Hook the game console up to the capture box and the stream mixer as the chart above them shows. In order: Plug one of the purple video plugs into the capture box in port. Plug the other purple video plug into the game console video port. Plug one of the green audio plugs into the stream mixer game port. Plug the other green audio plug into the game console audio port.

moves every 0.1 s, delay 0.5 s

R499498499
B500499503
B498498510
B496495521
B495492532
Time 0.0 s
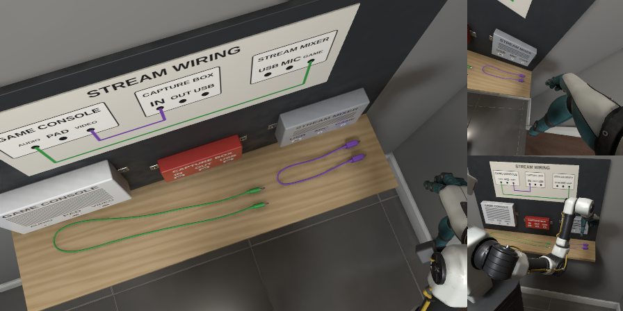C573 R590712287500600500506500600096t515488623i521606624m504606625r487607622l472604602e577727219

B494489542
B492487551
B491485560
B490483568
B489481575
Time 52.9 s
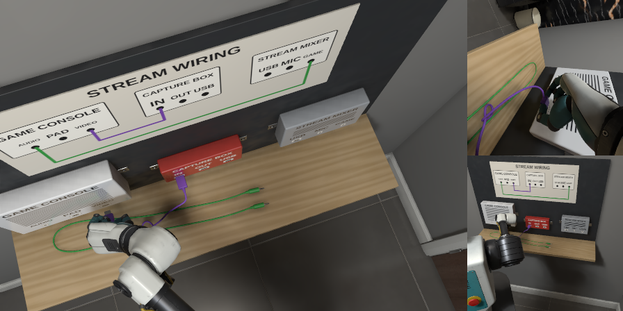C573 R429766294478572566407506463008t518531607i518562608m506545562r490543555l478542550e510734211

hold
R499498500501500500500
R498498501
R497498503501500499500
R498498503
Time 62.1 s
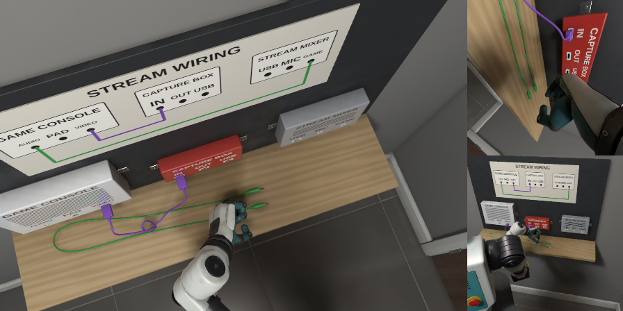C573 R508772296569570520463509593010t517529606i518565608m506544574r490540567l478539559e532749203

hold
hold
R500498498
hold
hold
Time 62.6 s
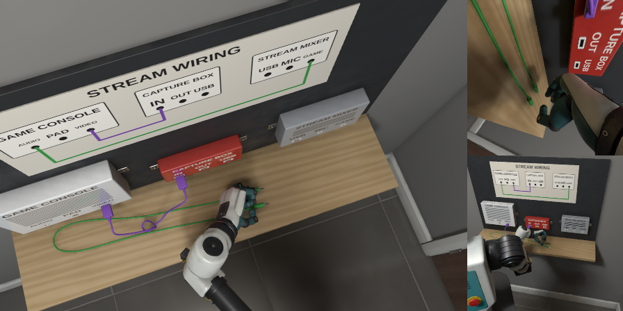C573 R511782306571568518476500597010t517529606i517565608m506544574r490540567l478539559e531745210

hold
hold
R505503498
R509509498
R512514498
R510515498
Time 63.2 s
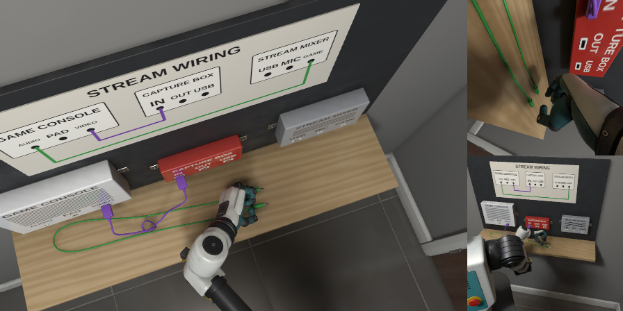C573 R511782307571568518475500597010t517529606i517565608m506544574r490540567l478539559e531745211

R507512497
R504509496
R501506496
R500505496500501500500
R500504497
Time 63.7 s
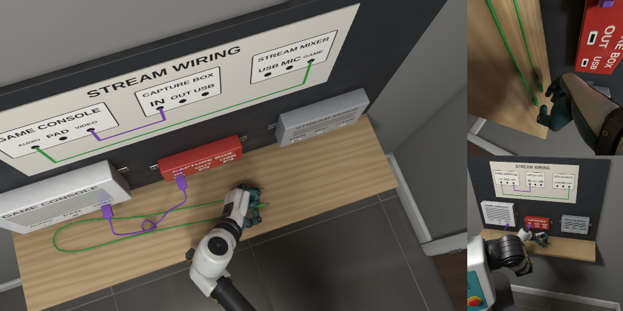C573 R514787306571568518475500597010t517529606i517565608m506544574r490540567l478539559e533746210

R501503498
hold
hold
hold
Rt500505500i500495500
